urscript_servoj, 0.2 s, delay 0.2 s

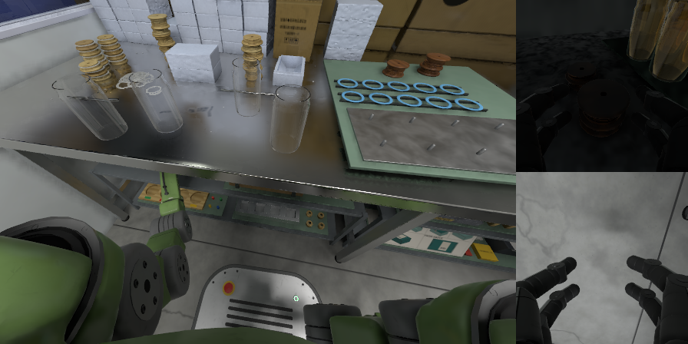R joints 84 -24 34 90 43 -125 -45, 111 -498 239, 0 0 -100, 100 8 0, 57, tips 18 -37 147, 18 37 147, -18 37 147, -18 -37 147. L joints 28 17 26 56 80 -70 43, 735 327 452, 85 -41 -34, -43 -90 0, 75, tips 18 46 147, 18 -45 147, -18 -45 147, -18 45 147. Torso joints 200. Base. Camera 106 10 1040, 61 8 -79, 13 -99 0
servoj([1.4683, -0.4240, 0.5975, 1.5704, 0.7576, -2.1731, -0.7839]) # right
rq_move(139) # right
set_thumb([0.018, -0.037, 0.147]) # right
set_index([0.018, 0.037, 0.147]) # right
set_middle([-0.018, 0.037, 0.147]) # right
set_ring([-0.018, -0.037, 0.147]) # right
servoj([0.4826, 0.3028, 0.4503, 0.9698, 1.3997, -1.2237, 0.7440]) # left
rq_move(103) # left
set_thumb([0.018, 0.046, 0.147]) # left
set_index([0.018, -0.045, 0.147]) # left
set_middle([-0.018, -0.045, 0.147]) # left
set_ring([-0.018, 0.045, 0.147]) # left
set_torso([0.200])
set_base([0.000, 0.000, 0.0000])

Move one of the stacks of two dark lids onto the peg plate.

set_thumb([0.018, -0.036, 0.146]) # right
servoj([0.4448, 0.3691, 0.4099, 0.9080, 1.3788, -1.1582, 0.7084]) # left
